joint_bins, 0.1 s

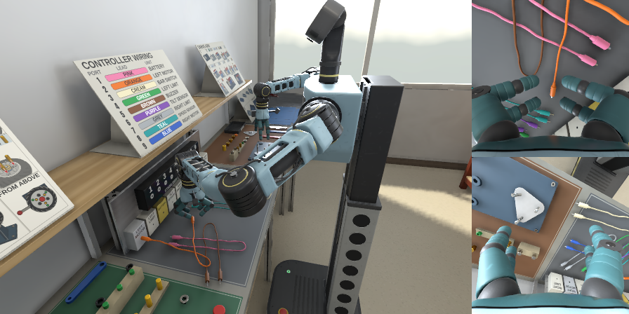R joints 49 92 -55 134 87 -85 -70, 335 -327 178, 0 0 -100, -39 92 0, 112, tips 19 -66 131, 19 66 131, -19 66 131, -19 -66 131. L joints 56 53 -71 99 69 -84 -103, 466 249 64, 0 0 -100, 84 55 0, 27, tips 19 22 109, 19 -22 109, -19 -21 109, -19 22 109. Torso joints 737. Base. Camera 95 920 660, 27 -86 -44, -96 -28 -4

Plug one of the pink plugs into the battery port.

128 128 128 128 128 128 128 255 128 128 128 128 128 128 128 128 128 128 128 128 127 125 127 123 126 130 126 62 128 128 128 128 128 128 128 128 128 128 128 128 128 128 128 128
